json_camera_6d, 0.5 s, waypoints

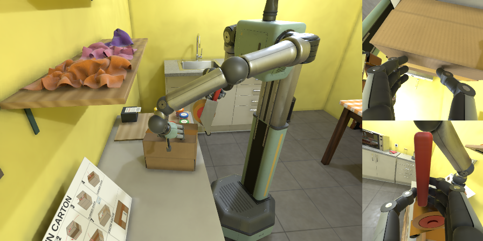R 163 -121 976, -7 60 -79, -93 -32 -16, 16, tips 0 -18 145, 23 17 147, 0 16 146, -23 14 146. L -39 71 1013, 22 25 94, -97 12 19, 59, tips 0 39 145, 23 -39 146, 0 -38 147, -23 -38 147. Base. Camera 786, -1 -87 -50
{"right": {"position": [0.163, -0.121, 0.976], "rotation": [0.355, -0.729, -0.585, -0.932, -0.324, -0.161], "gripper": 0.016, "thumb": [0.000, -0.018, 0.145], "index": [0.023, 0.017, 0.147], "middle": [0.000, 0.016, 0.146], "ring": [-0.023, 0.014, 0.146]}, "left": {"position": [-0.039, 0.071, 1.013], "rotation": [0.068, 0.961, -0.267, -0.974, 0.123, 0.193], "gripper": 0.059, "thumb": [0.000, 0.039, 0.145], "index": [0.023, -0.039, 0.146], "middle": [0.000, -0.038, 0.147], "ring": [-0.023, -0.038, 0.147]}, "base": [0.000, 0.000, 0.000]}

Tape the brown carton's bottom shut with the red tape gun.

{"right": {"position": [0.087, -0.195, 1.023], "rotation": [0.323, -0.760, -0.564, -0.946, -0.248, -0.209], "gripper": 0.001, "thumb": [0.000, 0.012, 0.129], "index": [0.023, -0.004, 0.138], "middle": [0.000, -0.001, 0.140], "ring": [-0.023, 0.000, 0.141]}, "left": {"position": [-0.037, 0.080, 1.018], "rotation": [0.084, 0.957, -0.278, -0.970, 0.142, 0.195], "gripper": 0.083, "thumb": [0.000, 0.057, 0.145], "index": [0.023, -0.047, 0.147], "middle": [0.000, -0.044, 0.147], "ring": [-0.023, -0.044, 0.147]}, "base": [0.000, 0.000, 0.000]}
